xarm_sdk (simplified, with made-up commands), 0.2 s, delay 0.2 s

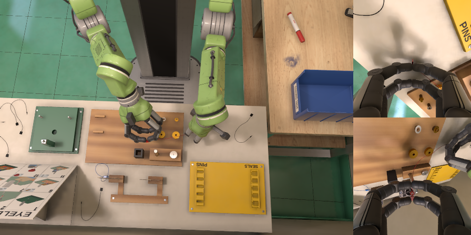R 432 -1 108, 53 31 -79, -9 95 31, 0, tips 18 -7 130, 18 6 130, -18 9 131, -18 -10 131. L 377 163 18, -2 -4 -100, 80 -60 0, 0, tips 18 7 130, 18 -6 131, -18 -6 130, -18 6 130. Base. Camera 595 89 976, -26 -1 -97, -3 100 0
right.set_servo_cartesian([431.8, -0.5, 108.4, 158.6, 32.3, 173.8])
right.set_gripper_position(0)
right.move_thumb(18.4, -7.3, 129.9)
right.move_index(18.4, 5.7, 130.2)
right.move_middle(-18.4, 9.1, 131.0)
right.move_ring(-18.4, -9.6, 131.0)
left.set_servo_cartesian([377.0, 163.2, 17.9, 179.9, 2.5, 53.4])
left.set_gripper_position(0)
left.move_thumb(18.4, 6.5, 130.4)
left.move_index(18.4, -6.4, 130.8)
left.move_middle(-18.4, -5.8, 130.1)
left.move_ring(-18.4, 5.7, 130.1)
base.move(0.0, 0.0, 0.0)

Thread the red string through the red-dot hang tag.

right.set_servo_cartesian([430.8, -1.4, 109.9, 158.6, 32.3, 173.8])
right.move_thumb(18.4, -5.7, 129.6)
right.move_index(18.4, 3.4, 128.8)
right.move_middle(-18.4, 4.2, 128.6)
right.move_ring(-18.4, -4.7, 128.6)
left.set_servo_cartesian([378.0, 161.5, 21.8, 179.3, 2.7, 54.4])
left.move_thumb(18.4, 0.5, 126.4)
left.move_index(18.4, 4.0, 124.2)
left.move_middle(-18.4, 3.7, 124.6)
left.move_ring(-18.4, -3.7, 124.6)
